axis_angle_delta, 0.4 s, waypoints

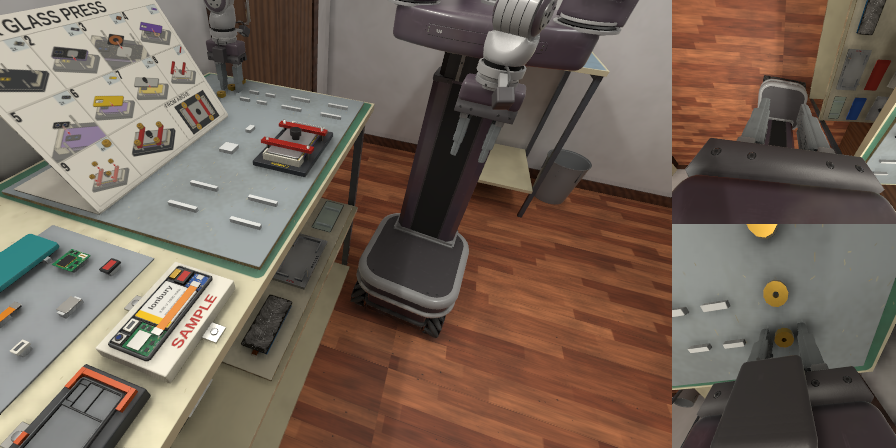R 230 -650 861, 0 0 -100, 18 -98 0, 38. L 412 53 949, -1 -1 -100, 0 -100 1, 40. Base. Camera 1019 48 1253, -68 -28 -68, -43 90 6

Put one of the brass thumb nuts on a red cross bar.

right position: 0.0 0.0 0.3; rotation: -0.92 -0.40 0.03 0.1; gripper: 0.0
left position: 0.0 0.0 0.0
base: 0.0 0.0 0.0
